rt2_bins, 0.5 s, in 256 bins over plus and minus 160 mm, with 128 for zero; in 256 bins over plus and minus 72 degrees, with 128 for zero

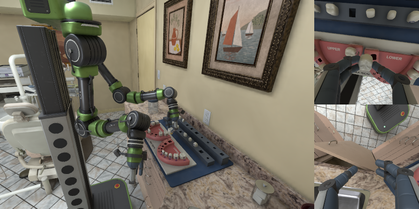R 204 -478 131, 0 0 -100, 49 87 0, 41, tips 0 -29 146, 12 28 146, -12 28 147. L 512 -191 130, -3 12 -99, 2 -99 -12, 24, tips 0 19 144, 12 -22 146, -12 -22 146. Base. Camera 108 -921 634, 35 86 -37, 93 -38 1

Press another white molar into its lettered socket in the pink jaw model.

0 128 128 128 128 128 128 173 128 128 128 128 128 128 128 128 128 123 120 126 125 136 136 236 128 128 128 128 128 128 128 128 128 128 128 128
